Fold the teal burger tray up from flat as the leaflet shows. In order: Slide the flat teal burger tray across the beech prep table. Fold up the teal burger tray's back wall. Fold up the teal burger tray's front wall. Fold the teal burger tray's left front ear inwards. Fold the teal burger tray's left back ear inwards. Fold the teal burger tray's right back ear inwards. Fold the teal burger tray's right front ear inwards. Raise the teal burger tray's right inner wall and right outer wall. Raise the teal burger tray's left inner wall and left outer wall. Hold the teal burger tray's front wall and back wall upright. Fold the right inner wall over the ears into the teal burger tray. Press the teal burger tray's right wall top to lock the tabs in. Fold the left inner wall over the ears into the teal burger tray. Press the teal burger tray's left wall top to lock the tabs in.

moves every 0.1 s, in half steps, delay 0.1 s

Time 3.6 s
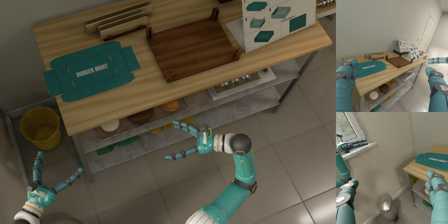C565 R522838376405529514521524595126t500425646i512574647m488574647e596892353 L428827347538507592592484464126t500575645i512426647m488426647e402892269

hold
B501499499
B503496497
B506491494
B509487491
B511483488
B513479486
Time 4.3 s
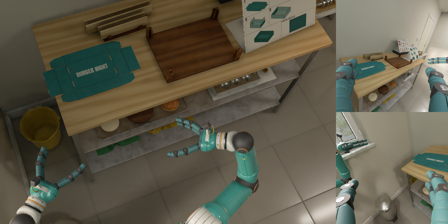C565 R525838379406529515523524594126t500425646i512574647m488574647e599892355 L430827353539507592591484462126t500575645i512426647m488426647e403892275

B516475484
B518472481
B520469479
B521467477
B522465476
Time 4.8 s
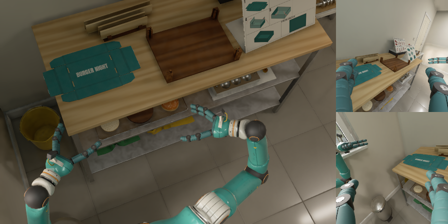C565 R538838394407529522529524593126t500425646i512574647m488574647e610892365 L442827374545507589589484456126t500575645i512426647m488426647e410892298

B523463475
B524463475
B524463475
B524462474
B524462474
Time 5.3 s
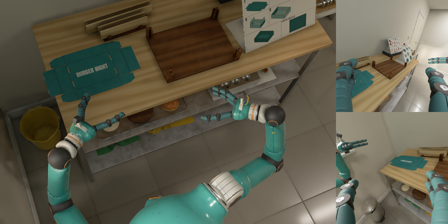C565 R558838414409529530538524589126t500425646i512574647m488574647e627892379 L461827403553508584584484448126t500575645i512426647m488426647e421892331

B523464476
B522466477
B521468478
B519471480
B517474482
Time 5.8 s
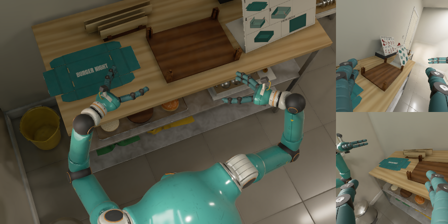C565 R579838432412529539546524585126t500425646i512574647m488574647e645892390 L481827430561508579579484440126t500575645i512426647m488426647e436892361

B515477484
B513480486
B510484489
B508488492
B505493495
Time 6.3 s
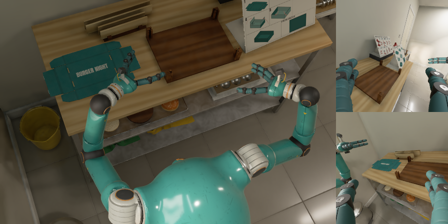C565 R594838442415529544551524583126t500425646i512574647m488574647e656892396 L496827445566508575575484436126t500575645i512426647m488426647e446892379

hold
hold
hold
hold
hold
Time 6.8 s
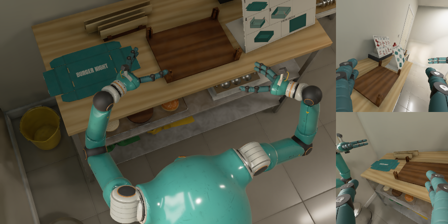C565 R596838442415529544551524582126t500425646i512574647m488574647e658892396 L498827447566507575575484435126t500575645i512426647m488426647e447892382

hold
hold
E501500
E515504
E542511
E577520
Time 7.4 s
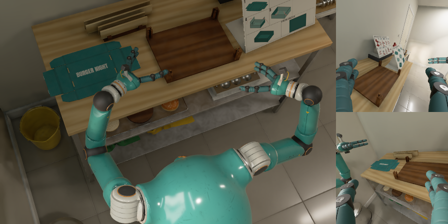C565 R596838443415529544551524582126t500425646i512574647m488574647e658892397 L498827447566508575575484435126t500575645i512426647m488426647e447892382

E607528
E626533
E630534
E619531
E594525
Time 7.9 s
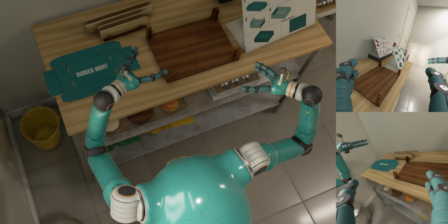C565 R596838443415529544551524582126t500425646i512574647m488574647e658892397 L498827447566508575575484435126t500575645i512426647m488426647e447892382

E559516
hold
hold
hold
hold
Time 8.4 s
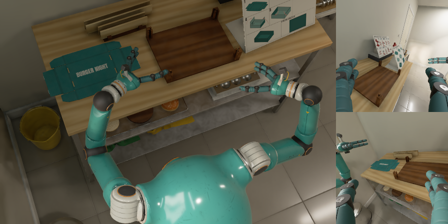C565 R596838443415529544551524582126t500425646i512574647m488574647e658892397 L498827447566508575575484435126t500575645i512426647m488426647e447892382

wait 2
R458516520500502497500 L470518511496492502500t500497500i500504500m500504500
R417530538501502493500 L437536523492484504500t500488500i500512500m500512500
R401536545501502493500 L423544527489482504500t500488500i500512500m500512500
R401536545502504494500 L426542527489482504500t500489500i500511500m500511500
R403536545502504494500 L429542527491482505500t500493500i500511500m500511500e482510478
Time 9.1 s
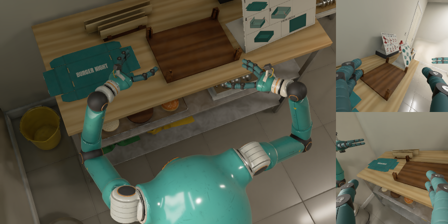C565 R582843449417532545553522582126t500425646i512574647m488574647e657890400 L487833451559513580580483443112t500566646i512436647m488436647e443894378

R403536545501502493500 L427544528491482505500t500494500i500511500m500511500
R403536545501502493500 L429542527489482504500t500495500i500511500m500511500
R402536546502504494500 L426542527489480504500t500494500i500511500m500511500
R403536545502504494500e464468566 L427542528491480505500t500493500i500511500m500511500
R403536545502504494500e450476570 L430542528491482505500t500492500i500511500m500511500
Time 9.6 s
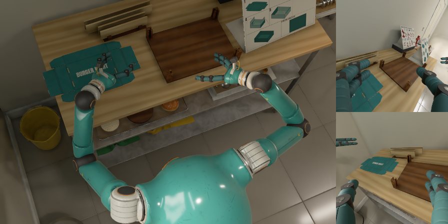C565 R555853462420537548557518580126t500425646i512574647m488574647e653881413 L466845459544523587590481460088t500556646i512451647m488451647e437896372

R403536545501504493500e436486572 L429542527489482504500t500491500i500512500m500512500
R405534546501504493500e420498569 L429540527489482504500t500491500i500505500m500505500
R402536546501502493500 L429544527491482505500t500491500i500505500m500505500
R402536546502502494500 L429544527491482505500t500492500i500503500m500503500e494498495
R402536546502504494500 L429542527489480504500i500501500m500501500
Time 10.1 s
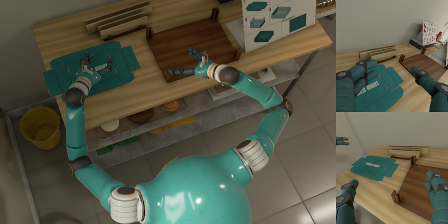C565 R528863474424542550560514579126t500425646i512574647m488574647e635879432 L446857467527533590596483477063t500544646i512464647m488464647e433895368

R401536545501504493500 L430540528489480504500t500493499i500508499m500508499
R402536544501502493500 L430542528491482505500t500497500i500501500m500501500
R403534545501502493500 L430542528491482505500t500493499i500505499m500505499
R402534546502504491500 L429542527491482505500t500498500i500498500m500498500
R402536546504504493500 L429540527491482505500e498486512
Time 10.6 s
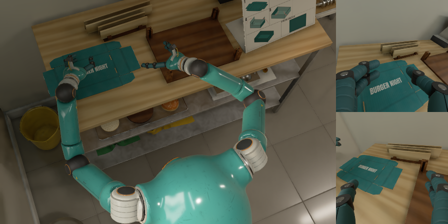C565 R502873487428546552562509578126t500425646i512574647m488574647e608882442 L426869474510543590599486496050t500535646i512469647m488469647e431893368

R402536546502504494500 L429544530488480505500e502484517
R402536546501502493500 L431542531489480504500e500480518
R403534545501502493500 L430540528491482505500e499478517
R403534545502504494500 L429542527491482505500e502474520
R403536545502504494500 L430542528491482505500
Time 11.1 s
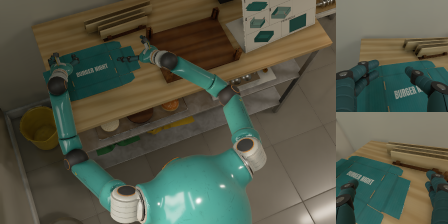C565 R475883499433551554565504576126t500425646i512574647m488574647e581880444 L406881482493552585599491514049t500534646i512467646m488467646e430888372

R409532542502504494500 L437538526491484505500
R442522527501502496500 L459526515495488503500
hold
hold
hold
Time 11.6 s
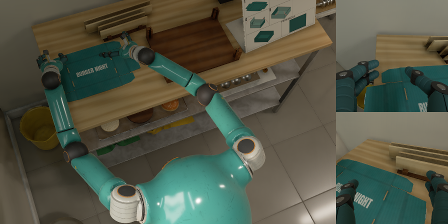C565 R457889508436553556566500575126t500425646i512574647m488574647e560872441 L392889487481557580596495526050t500534646i512467646m488467646e431881376

R494528508 L495532509
R487556513 L489562517
R486568514 L486574520498500499500
R490560515 L488564518
R494550508 L494552511
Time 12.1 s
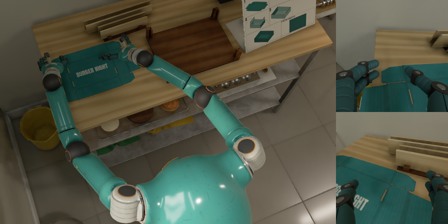C565 R455897509436553556566501575126t500425646i512574647m488574647e556874438 L391898489481557580596495527050t500534646i512467646m488467646e433882377

R497536503 L499536504
R500520500 L500520500
hold
hold
hold
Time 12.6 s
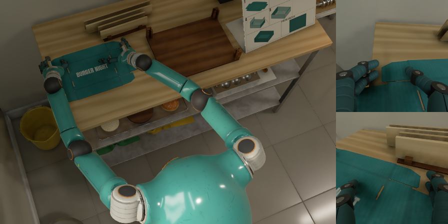C565 R454907511436553556566501575126t500425646i512574647m488574647e554876436 L389908491481557580596495527050t500534646i512467646m488467646e434882378

R500504500 L500504500
R500506500 L500506500
R500506500 L500508500
hold
hold
R504504493 L504506493e502518494
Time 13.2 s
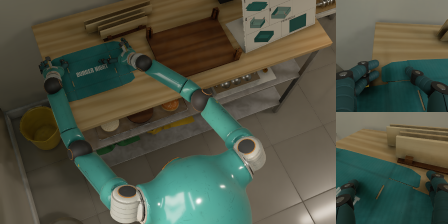C565 R454908511436552556566500575126t500425646i512574647m488574647e554876436 L389909491481557580596495527049t500534646i512467646m488468646e434882378

R508504484497498500500 L507504482e500528484
R515504476497496497500 L510504475497500497500
R521504468495494496500 L515504469495500496500
R527504460492490494500m500498501e545526508 L521504462494500495500m500499501
R534504453492488491500 L524504455494500492500
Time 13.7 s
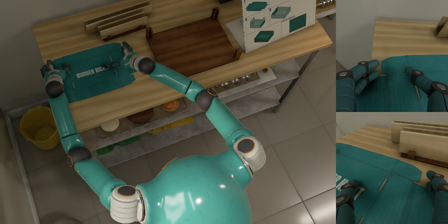C565 R458908504435555553563499578126t500425646i512574647m488575646e560880438 L392908485482558579596495526050t500534646i512467646m488467646e433888374

R537504445492486491500m500497501 L528504448494500492500
R540504439490484490500 L531504443492502491500
R545504433490482487500 L534504437492502491500e496536458
R549504431490482487500m500497501 L535504436490500490500e499536457
R550504430490480487500 L536504434490500490500e497530459
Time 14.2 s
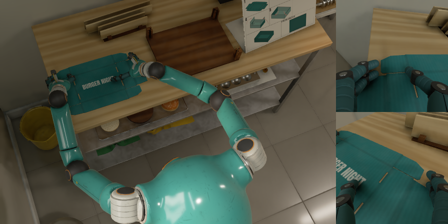C565 R469908488435564540551498586126t500425646i512574647m488575646e575885441 L401908470486564576596490526050t500534646i512467646m488466647e431898363

R548504429489480485500 L537506432489502491500m500500499e496526458
R548504429489480485500 L537506432490502490500e496524458
R550504430490480487500m500497502 L536506434490502490500e496522461
R546504434489482488500m500496502 L535504438490502490500e498518465
R544502438489484488500 L534504443489500491500e498516467
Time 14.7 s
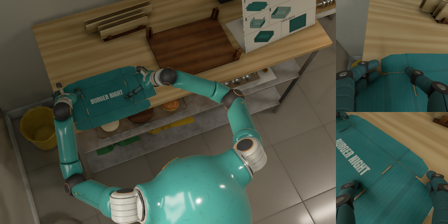C565 R482908469437574524534498594126t500425645i512574647m488576646e589885443 L411908453492570571595485526049t500534646i512467646m488468646e430905351

R541502443489484488500m500494502 L530504447491500492500m500499501e499514470
R536504450490486490500m500494502 L527506452492502491500e502512473
R530504457492488491500m500493502 L523506459494502492500e501510477
R525502466494490492500 L518504468494500495500m500498501e500508484
R512488482 L510492482495500496500
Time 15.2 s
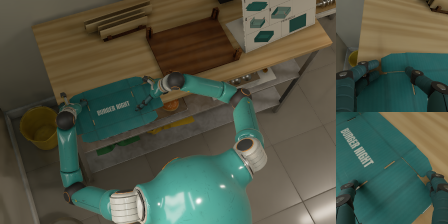C565 R491907456442580513522500598126t500425645i512574647m488576646e596884443 L418907441497574567595481526049t500534646i512467646m488468646e430908344

R499476492496498499500m500493503 L505474504498504496500
R474474478509490502500m500498501 L513456544495526493500
R453482456522480502500m500503499 L526452578490550490500e485426597
R444488449526476503500 L538462583489560485500m500501500e496422603
R442490447526476503500m500504499 L549476569489564485500e506424593
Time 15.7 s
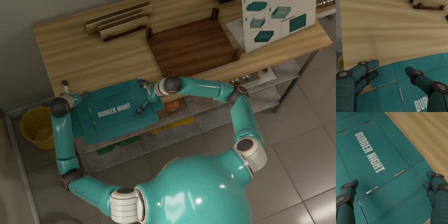C565 R488903449442580512512494599126t500425646i512574647m488570648e592881444 L423900448513578562597477509050t500534646i512467646m488466647e427900355

R444490446526476503500 L553492549490564487500e514430581
R444488446527476504500 L556500539490564487500e520432576
R451492452523478503500 L553514530489558488500e528436570
R459492459519482502500 L547522525492550491500
R465492466517484501500 L539520522494542492500
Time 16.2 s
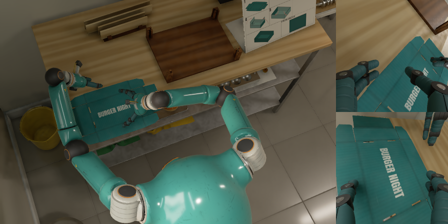C565 R471900434435574518489468594126t500425646i512574647m488574647e579880444 L439898462555578530580461453050t500534646i512467646m488467647e431880378

R481498479510490500500 L522514511495524496500
L506504502498506499500
hold
R500500500
hold
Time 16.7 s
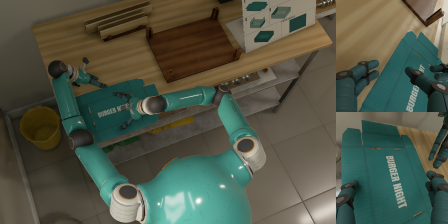C565 R468899430434573519484462591126t500425646i512574647m488574647e574879443 L443900463561577519571458443050t500534646i512467646m488467647e436871385

hold
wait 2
R500516500500502500500 L501506498500506500500
R498530499 L505512497500510500500
R497536497500502500500 L508514496500512500500
R497532497 L507512495500512500500
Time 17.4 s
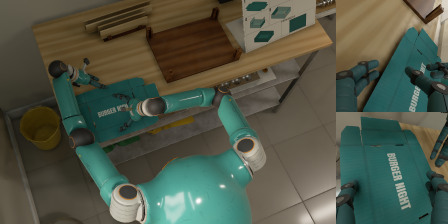C565 R468902430434573519485462591126t500425646i512574647m488574647e574881443 L444902463562577517569458441050t500534646i512467646m488467647e436870386

R498520499502502501500 L507510485500516500500
L507510472500520500500
L510508466500518500500
R501496498497498497500 L508504468500514500500
R511480493482492490500 L507504479500508500500e489512485
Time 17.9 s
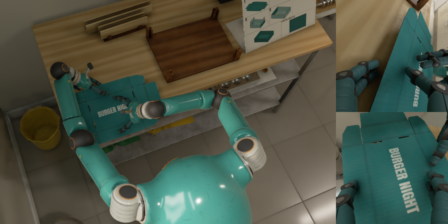C565 R467906430434572520486462591126t500425646i512574647m488574647e575883441 L446904457564577507558458430050t500534646i512467646m488467647e437872385

R521462487467486483500 Le492500494
R524464481462482479500
R518482478461482478500
R509500479460482480500e478498498
R504518480464482481500
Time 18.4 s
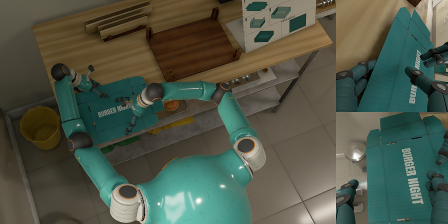C565 R472900424447584487469495595126t500425646i512574647m488574647e574876444 L447905455564577505556458429050t500534646i512467646m488467647e435874383

R501536486476488488500 L500498497
R501542493 L501490493
R503536497 L506480487e481500485
Rm500496501 L507470482e474496478
Rm500494502 L508472475i500503499m500501499e472504471
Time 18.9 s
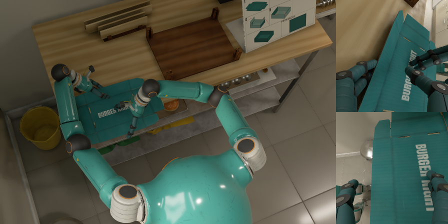C565 R473906421453584473462508592126t500425646i512574647m488578645e572879443 L448902452564577505556458429052t500534646i512465647m488465647e433875382

Rm500493502 L512480466i500504500m500503499e468514466
Rm500493503 L515490460i500503500m500505499e466518459
R502518501m500492503 L515502460i500501500m500508498e469518456
L513514462m500510498e470516457
Rm500491504 L511522468i500499500m500511498e475514461
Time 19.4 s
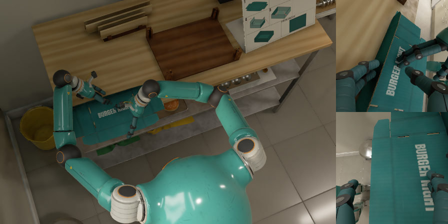C565 R473906422453584474462507592126t500425645i512574647m488577645e572879443 L452899443564577506556458429052t500534646i512468647m488461647e425878372

L507520479m500511498e486508476
Rm500490504 L502510494m500511499
L497498510m500512499e500484510
Rm500491504 L490486525m500512499e501464524
L483482540m500510499e506452536
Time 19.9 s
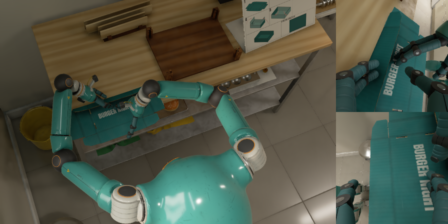C565 R473906422452584475462506592126t500425645i512574647m488576646e572879443 L452900441564577505556458428049t500534646i512467647m488469646e421878367

Rm500490504 L478482549m500505500
L468476549m500502500
L461470541m500498501
Rm500489504 L475480524m500494501
L491494508m500493501
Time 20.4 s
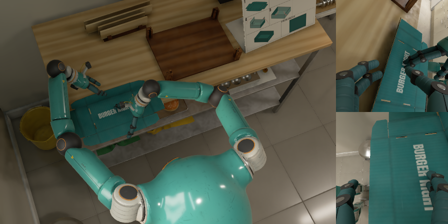C565 R473906422452584475462506592126t500425645i512574647m488575646e572879443 L445893452564576505556457429046t500534646i512467647m488474646e426864379

hold
hold
hold
Rm500489503
Rm500488503 L496486483491486498500
L494462448475462492500e442508435
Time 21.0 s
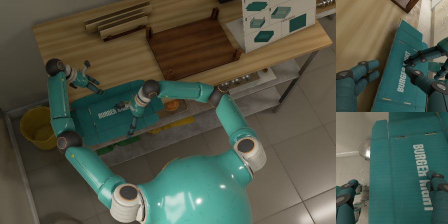C565 R473906422452584475462506592126t500425645i512574647m488575646e572879443 L444893453564577505556458429049t500534646i512467647m488468647e427863380

L494452422465444486500e427510406
Rm500489504 L499460416460438485500
L510474422460438485500
L520494428460438485500
Rm500488505 L523506431460438485500
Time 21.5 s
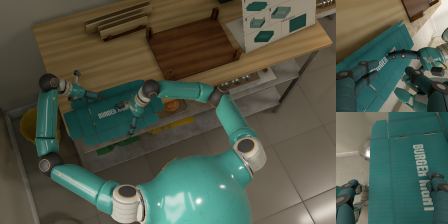C565 R473906422452584475462506592126t500425645i512574647m488575646e572879443 L445883434567573515574437478049t500534646i512467647m488468647e411866357

L526512431460438485500e472510405
Rm500487505 L526516434460440485500
L525522438460440485500
L528528440461438484500
L536536444461438484500
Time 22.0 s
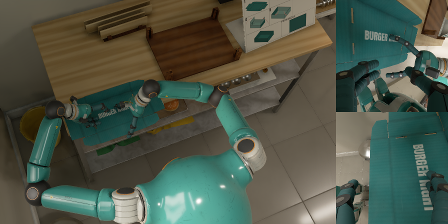C565 R473906422452584475462506592126t500425645i512574647m488575647e572879443 L452886416563573526559433544049t500534646i512467647m488468647e404866331

L539544452460438485500
L542556462460438485500
Rm500487504 L535576480466450488500
L518596500478470492500
L505582525491486495500
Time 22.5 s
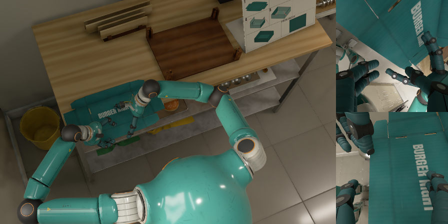C565 R473906422452584475462506592126t500425645i512574647m488575647e572879443 L463901404555576534514452587049t500534646i512467647m488468647e402860316

L497544547
Rm500487504 L494504545
L497474523
L497460510
L494452513i500503500
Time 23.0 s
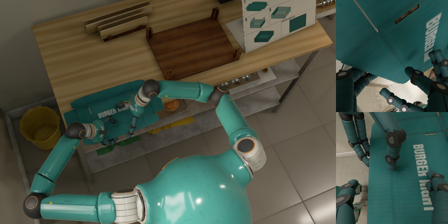C565 R473906422452584475462506592126t500425645i512574647m488575646e572879443 L463911411555576534507456589051t500534646i512465647m488466647e404869323

Rm500486505 L489454520i500504500
L487460525
Rm500485505 L486472530i500505500m500502500
L485480534i500507499m500501500
L484488539i500508498
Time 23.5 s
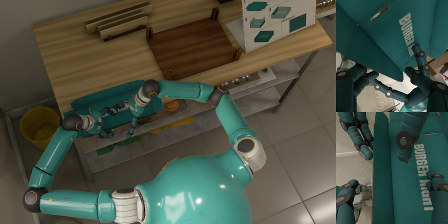C565 R473906422452584475462506592126t500425645i512574647m488575646e572879443 L461899417555576534507455589052t500534646i512462648m488467647e403866328

L483498540i500509498
Rm500484505 L483510540i500510498
L482520537i500510498
L486522530
Li500508499
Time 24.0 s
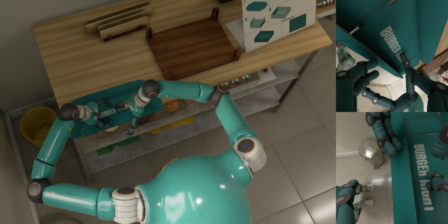C565 R473906422452584475462506592126t500425645i512574647m488575646e572879443 L457900427555576534507455589050t500534646i512466646m488467647e405869337

Rm500482505 L498504499
R501518496 L506492484
Rm500481506 L513486472502500501500
Rm500481506 L519488458i500503500
Rm500480506 L516496449i500501501
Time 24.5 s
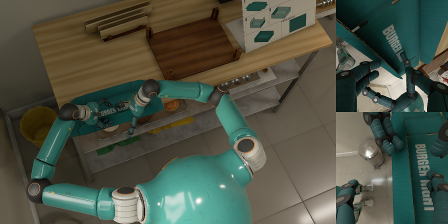C565 R472906422452584475462506592126t500425645i512574647m488576646e572879443 L458898424555577534507455589047t500534646i512472645m488467647e404867335

L508508440i500499501
L502512450i500496501
Rm500479506 L502508476i500495501
Li500495500
Rm500478507
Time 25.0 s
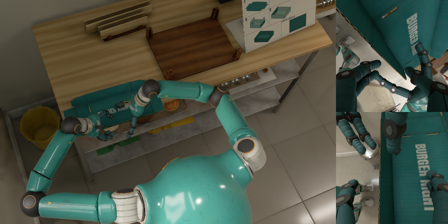C565 R472906422452584475462506592126t500425645i512574647m488576646e572879443 L460899412554577534507455589048t500534646i512470647m488467647e403863323

hold
Rm500478507 L498500493503506503500
L496500473514522509500
Rm500477506 L490500458523538513500
Rm500477506 L479498459529542516500
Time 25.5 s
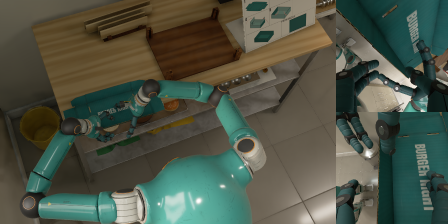C565 R472906422452584475462506592126t500425645i512574647m488575646e572879443 L460899410555577533515451586050t500534646i512467646m488467647e402863321

L467500468529542516500
L458500473526542516500
Rm500477506 L444508480527540517500
L426524489530534520500
Rm500477506 L424526510527522517500
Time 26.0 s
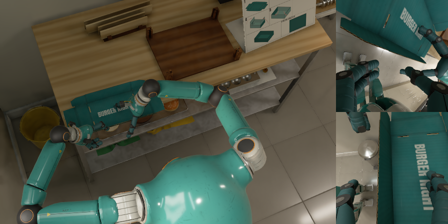C565 R472906423452584475462506592126t500425645i512574647m488575646e572879443 L450899401556576532553437557050t500534646i512467646m488467647e403860310

Rm500476506 L444508550515510510500
L472490581
L501484581
L519488565
L529492547
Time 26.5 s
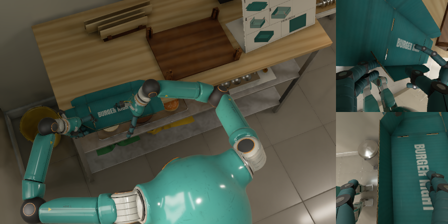C565 R472906423452584475462506593126t500425645i512574647m488574646e572879443 L438901412554576536563436543050t500534646i512467646m488467647e403867320

L530494535
L532496527
L528498520
L515500510
L500500500
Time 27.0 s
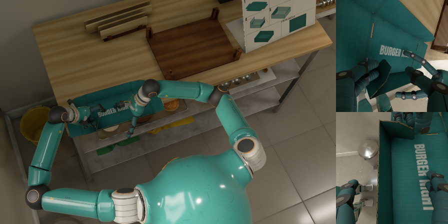C565 R472906423452584475462506592126t500425645i512574647m488574646e572879443 L447899424553577536563436543050t500534646i512467646m488467647e404869331

L482502488
L464504478
L453504469
L449498476
L447478521
